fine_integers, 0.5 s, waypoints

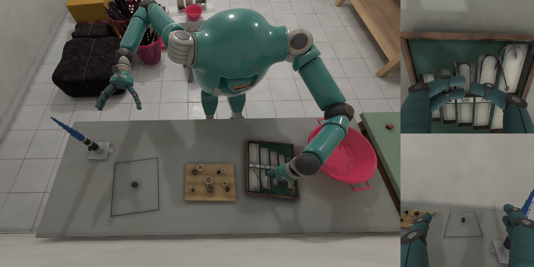R 266 -501 985, 99 -6 -14, -4 -99 12, 126, tips 0 -75 146, 12 74 147, -12 74 147. L 563 119 772, -4 -4 -100, -25 -97 5, 6, tips 0 12 130, 12 -11 131, -12 -10 130. Base. Camera 700 -221 1567, -43 4 -90, 10 99 -1
26583,-50125,98521,22893,656,19764,12610,0,-7489,14558,1151,7366,14673,-1152,7366,14673,56314,11912,77197,30674,-3892,-603,557,0,1220,12973,1152,-1077,13075,-1151,-1018,13010,0,0,0

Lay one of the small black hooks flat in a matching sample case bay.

26573,-50109,98531,22891,657,19764,12610,0,-7487,14559,1151,7360,14675,-1152,7360,14675,55789,20095,81065,27270,-15620,1267,612,0,1237,12986,1152,-1082,13091,-1151,-1119,13109,-1,1,0
